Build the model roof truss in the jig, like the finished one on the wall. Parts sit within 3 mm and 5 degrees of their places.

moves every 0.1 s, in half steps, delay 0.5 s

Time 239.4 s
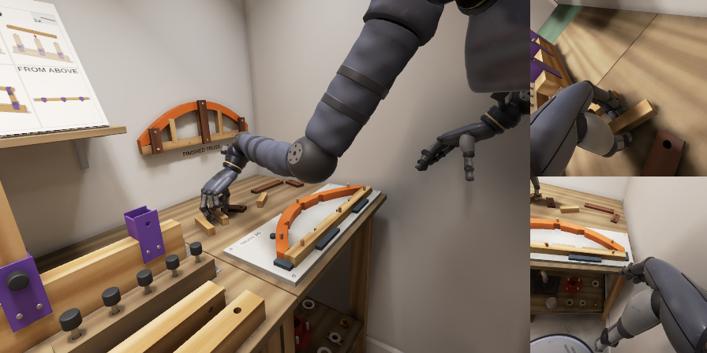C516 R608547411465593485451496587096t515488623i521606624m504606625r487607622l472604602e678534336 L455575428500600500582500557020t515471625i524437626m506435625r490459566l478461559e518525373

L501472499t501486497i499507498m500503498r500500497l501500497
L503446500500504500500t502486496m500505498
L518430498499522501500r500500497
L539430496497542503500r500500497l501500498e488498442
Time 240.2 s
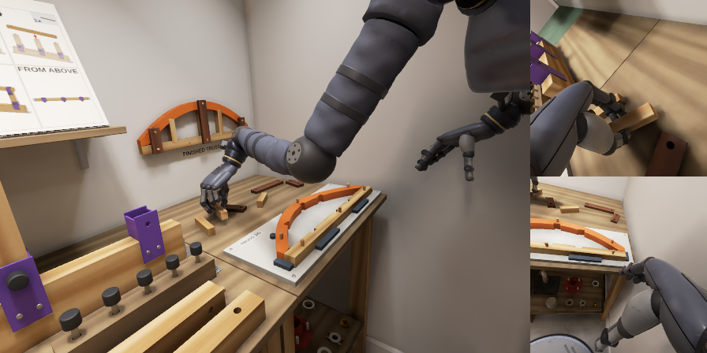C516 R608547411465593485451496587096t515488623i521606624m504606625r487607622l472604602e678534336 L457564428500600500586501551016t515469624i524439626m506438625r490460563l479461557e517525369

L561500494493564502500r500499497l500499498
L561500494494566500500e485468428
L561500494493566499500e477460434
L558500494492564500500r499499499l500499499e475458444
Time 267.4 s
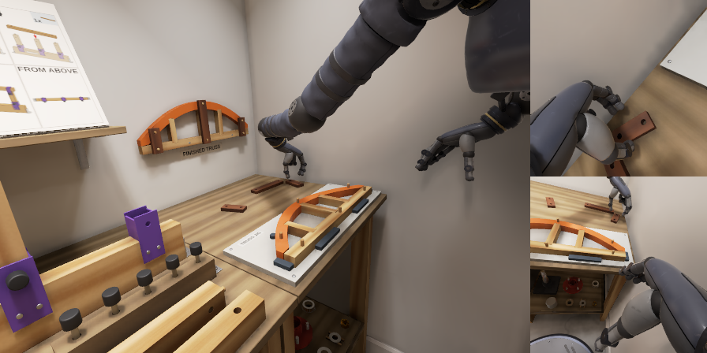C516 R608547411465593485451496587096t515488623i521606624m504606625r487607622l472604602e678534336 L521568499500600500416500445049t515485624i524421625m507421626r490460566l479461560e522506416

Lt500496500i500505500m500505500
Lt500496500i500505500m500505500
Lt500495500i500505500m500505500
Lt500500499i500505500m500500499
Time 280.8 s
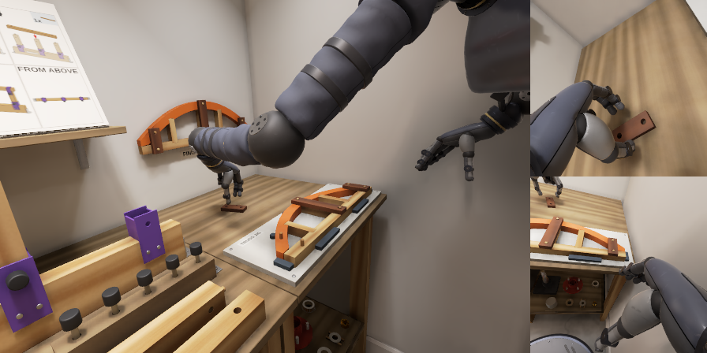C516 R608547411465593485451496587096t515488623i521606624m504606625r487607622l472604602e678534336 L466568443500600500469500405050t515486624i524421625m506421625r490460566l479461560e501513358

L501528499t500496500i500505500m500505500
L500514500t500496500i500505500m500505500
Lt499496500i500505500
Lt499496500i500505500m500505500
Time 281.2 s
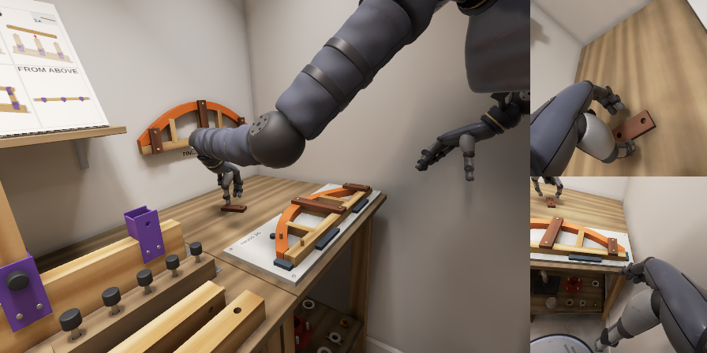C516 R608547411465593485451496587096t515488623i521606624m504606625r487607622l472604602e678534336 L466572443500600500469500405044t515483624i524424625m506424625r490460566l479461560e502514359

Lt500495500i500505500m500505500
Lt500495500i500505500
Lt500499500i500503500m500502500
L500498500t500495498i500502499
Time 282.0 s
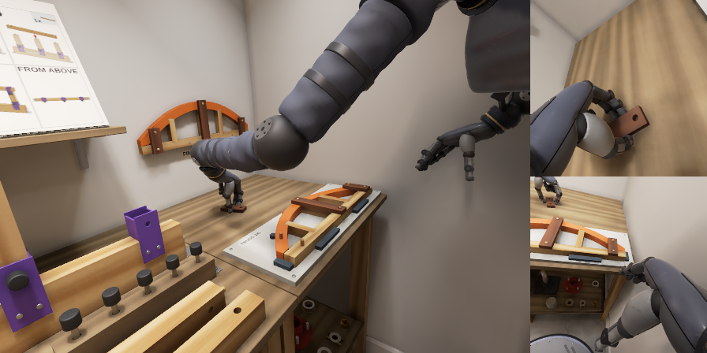C516 R608547411465593485451496587096t515488623i521606624m504606625r487607622l472604602e678534336 L466576443500600500469500405029t515478625i524434626m506433625r490460566l479461560e503514361

L544450429494512503500i499507499r500500497
L559480407492514503500l500500498
L567496396490516505500r500500497l500500498
L567500393490516505500
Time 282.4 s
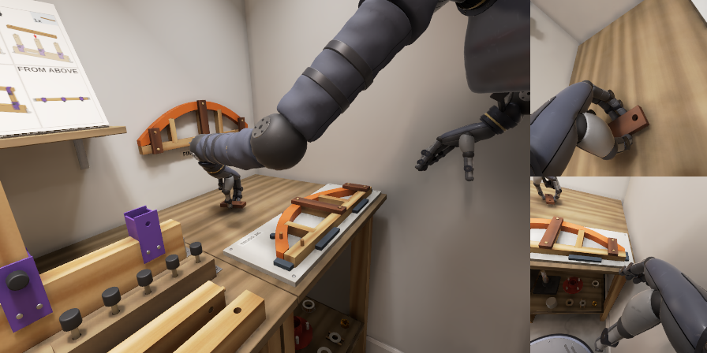C516 R608547411465593485451496587096t515488623i521606624m504606625r487607622l472604602e678534336 L466568443500600500468500405028t515476624i524433625m506433625r490460564l479461558e501512355

L567502393490516505500r500499497l500499498e549494409
L567502393490516505500
L567502393489516503500
L567502396490516502500r499499499l500499498
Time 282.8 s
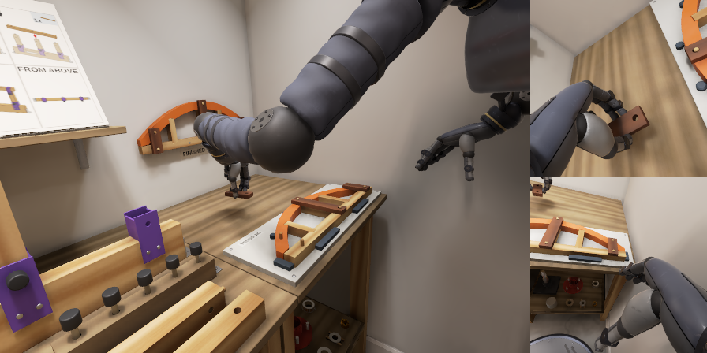C516 R608547411465593485451496587096t515488623i521606624m504606625r487607622l472604602e678534336 L477559426496600495460494408028t515476625i524434626m507433625r490460561l479460555e505510336

L564502399490516502500e570476425
L559502405490514502500e592502446
L546510428493510502500r500499499e587518472
L531516455494508500500e556510484
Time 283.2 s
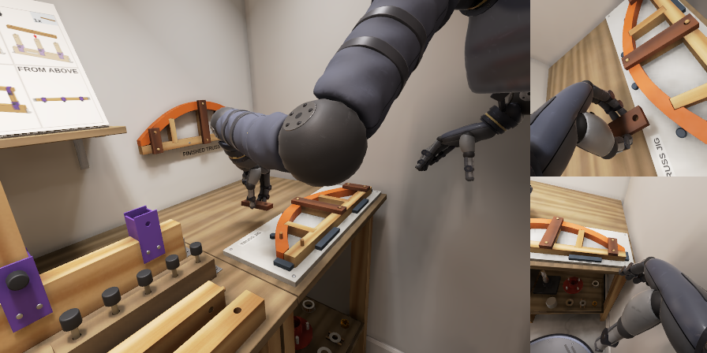C516 R608547411465593485451496587096t515488623i521606624m504606625r487607622l472604602e678534336 L493559399490599488449484416028t515476625i524434626m507433625r491459558l479460553e516507315

L513512480
L503506494
hold
hold
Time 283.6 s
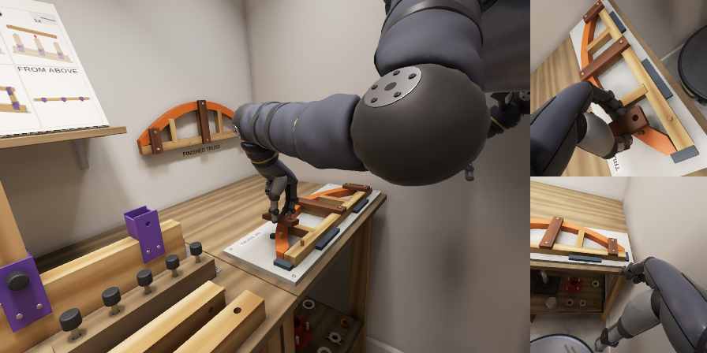C516 R608547411465593485451496587096t515488623i521606624m504606625r487607622l472604602e678534336 L506560378486598484441479422028t515476625i524434626m507433625r490458557l478459551e535506302

L501508501499498501500
L501516501
L499512499
L494504495504500498500
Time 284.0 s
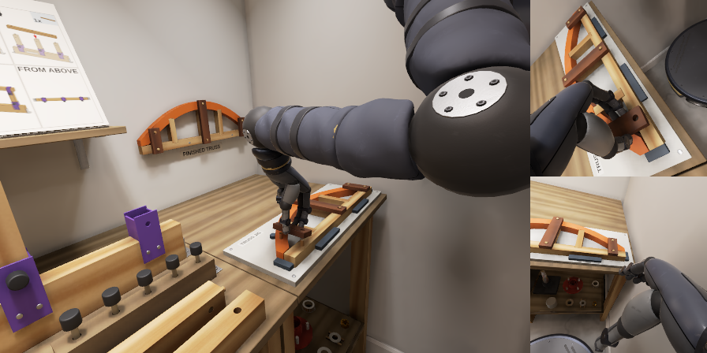C516 R608547411465593485451496587096t515488623i521606624m504606625r487607622l472604602e678534336 L507561376486597482439478424028t515476625i524434626m507433625r490458556l478459551e538506301

L493500490515498490500
L494500492523498481500
L496504493522500482500
L497508497518500487500
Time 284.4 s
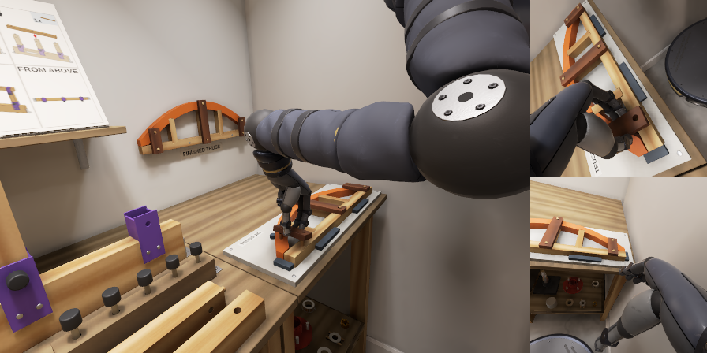C516 R608547411465593485451496587096t515488623i521606624m504606625r487607622l472604602e678534336 L508563376486597482440477423028t515476625i524434626m507433625r490458556l478459551e538507302

L499514499510500493500
L501516501
L501510501
Lt502488497m499506498r500499499
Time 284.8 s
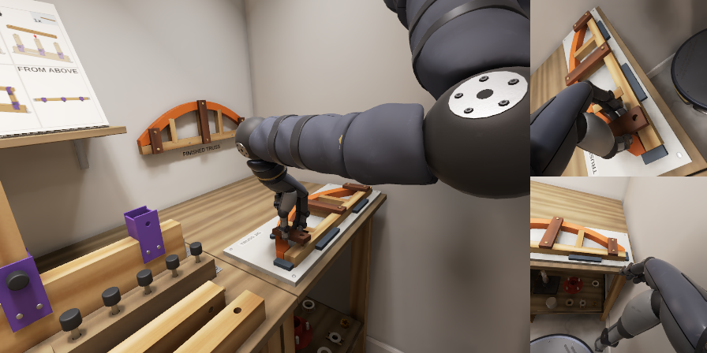C516 R608547411465593485451496587096t515488623i521606624m504606625r487607622l472604602e678534336 L507564374497600495439494421028t515476625i524434626m507433625r490458556l478459551e541507301

hold
hold
L500500500t501494499i500503499m500503499
L500498500t499500500i500501500m501500500r500501500
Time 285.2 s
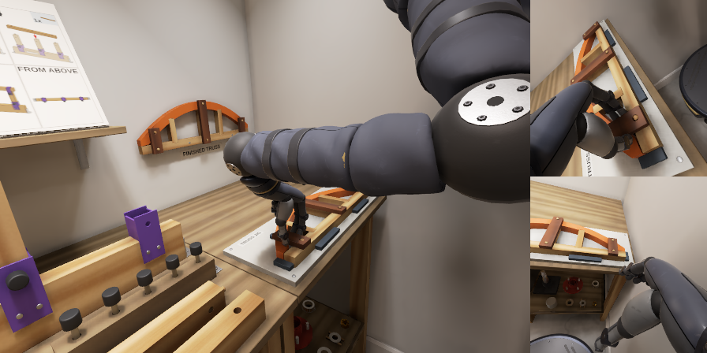C516 R608547411465593485451496587096t515488623i521606624m504606625r487607622l472604602e678534336 L507567375500600500439500421028t515476625i524434626m507433625r490458556l478459551e542508302

L500496500t499501500i500498500m501498500
L500492500t500502500i500497500m500497500
L500474500t500503500i500496500m500496500
L500452500t500507500i500491500m500492500r500501502l500501501
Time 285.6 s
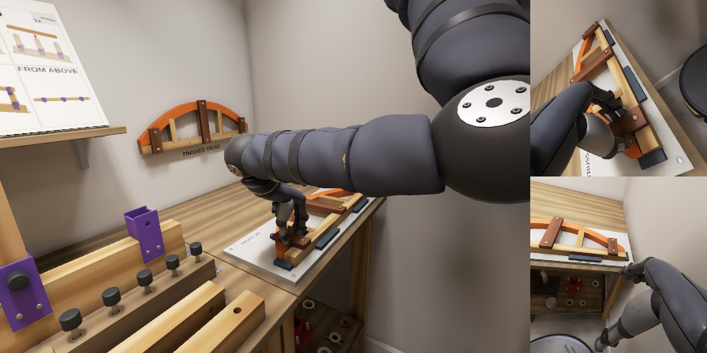C516 R608547411465593485451496587096t515488623i521606624m504606625r487607622l472604602e678534336 L507567375500600500439500421028t516476624i524434626m506434625r490457556l478459551e542508302

L499430501t500514500i500484500m500485500r500501503l500501503
L496414507t500510500r500501507l501503504
L490408510i500492500l501501506e472486498
L486410515l500500504e475510515
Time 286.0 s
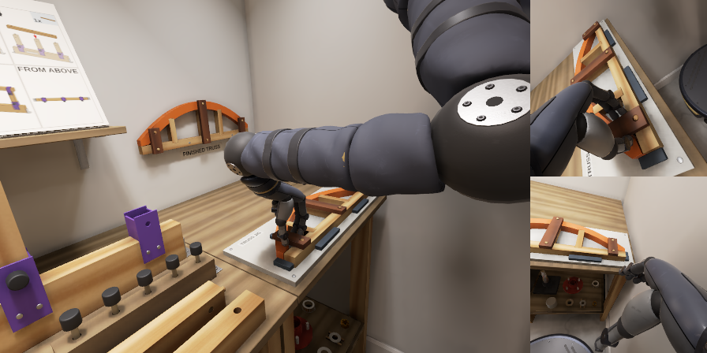C516 R608547411465593485451496587096t515488623i521606624m504606625r487607622l472604602e678534336 L507565375500600500439500421032t515479625i524431626m507431625r490458556l478459551e541507301

L489428515r500501503l500500502e477512519
L492448512r500500502l500500502e475500512
L495472506i500501499r500500502
Lr500500502
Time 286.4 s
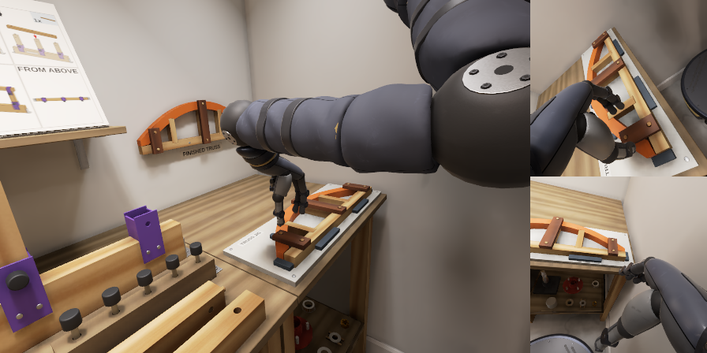C516 R608547411465593485451496587096t515488623i521606624m504606625r487607622l472604602e678534336 L505546376500600500439500421060t515490625i524416626m507416625r490459562l479461555e537502299

L500500500l500500501
hold
hold
hold
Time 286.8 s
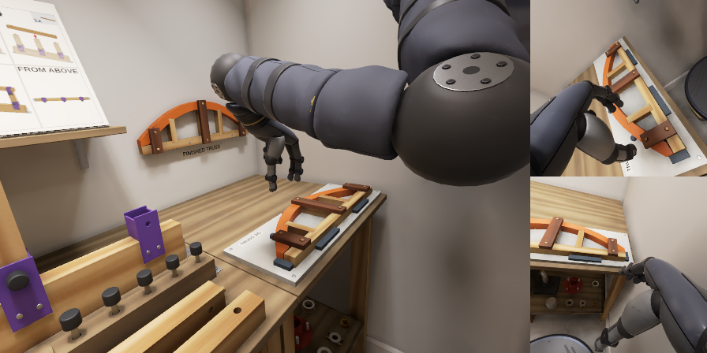C516 R608547411465593485451496587096t515488623i521606624m504606625r487607622l472604602e678534336 L503534378500600500439500421060t515491625i524416626m507416625r490460565l478461558e532503301

hold
hold
hold
hold
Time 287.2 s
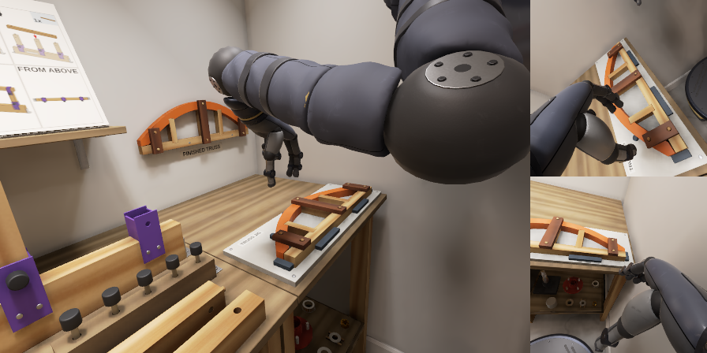C516 R608547411465593485451496587096t515488623i521606624m504606625r487607622l472604602e678534336 L503534378500600500439500421060t515491625i524416625m507416625r490460566l478461559e532503301

hold
hold
hold
hold
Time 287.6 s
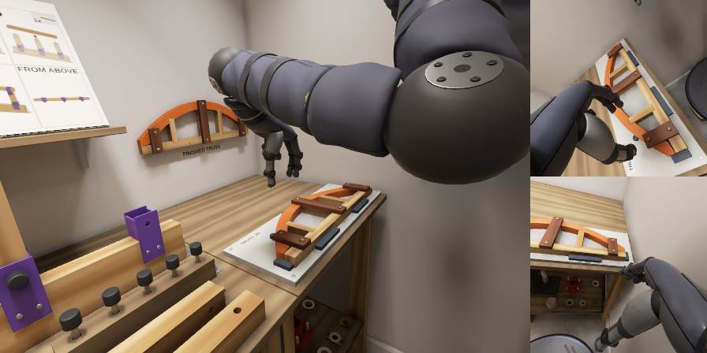C516 R608547411465593485451496587096t515488623i521606624m504606625r487607622l472604602e678534336 L503534378500600500439500421060t515491625i524416625m507416625r490460566l478461559e532503301

done
